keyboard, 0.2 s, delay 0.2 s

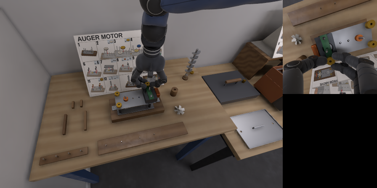R 47 463 399, 0 100 0, -99 0 11, 10, tips 0 -18 158, 15 15 159, -15 14 159. Base. Camera 588, 3 80 60, 100 -4 0

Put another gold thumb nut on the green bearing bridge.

> r4 w1 x10 middle 0 1 2
